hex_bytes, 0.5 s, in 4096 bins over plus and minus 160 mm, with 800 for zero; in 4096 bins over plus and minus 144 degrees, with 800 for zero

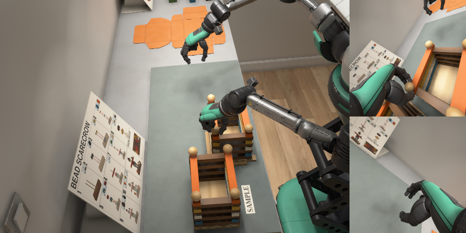R 5 863 1293, 0 100 -1, -100 0 -3, 44, tips 15 17 124, 24 76 125, 7 77 126, -10 40 66, -21 39 60. L 52 874 889, 1 100 1, 82 -1 -58, 22, tips 15 -27 124, 24 -64 125, 6 -65 125, -10 -41 57, -22 -41 52. Base. Camera 1886, -6 67 74, 100 10 0

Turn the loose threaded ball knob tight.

8008008008008008008AE8008008008008008008008008008008008008008008007F87F97FE7F47F9B12EBA8008008008008008008008008007FB7F27F2800800800800800800
